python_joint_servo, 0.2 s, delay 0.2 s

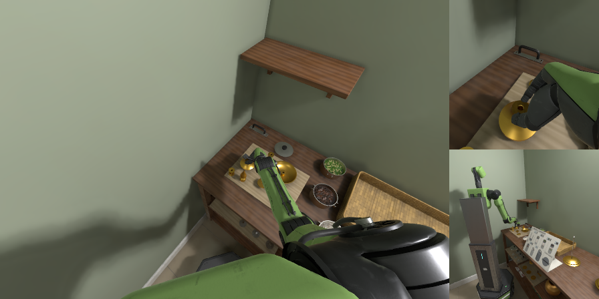R joints 10 11 69 -36 54, 574 -262 69, 30 31 -90, 73 -69 0, 14, tips 18 25 125, 15 65 125, 6 44 63, -10 42 56. Torso joints 919. Base. Head -14 54. Camera 122 -18 845, 57 -14 -81, -24 -97 0
arm.servo_j([0.178, 0.195, 1.201, -0.634, 0.951])
arm.gripper.move(0.014)
arm.move_thumb(0.018, 0.025, 0.125)
arm.move_index(0.015, 0.065, 0.125)
arm.move_middle(0.006, 0.044, 0.063)
arm.move_ring(-0.010, 0.042, 0.056)
torso.move(0.919)
base.move(0.000, 0.000, 0.000)
head.move(-0.242, 0.942)

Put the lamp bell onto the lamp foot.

arm.servo_j([0.173, 0.194, 1.217, -0.643, 0.951])
arm.gripper.move(0.000)
arm.move_thumb(0.020, 0.057, 0.113)
arm.move_index(0.021, 0.037, 0.113)
arm.move_middle(0.006, 0.045, 0.063)
arm.move_ring(-0.010, 0.043, 0.056)
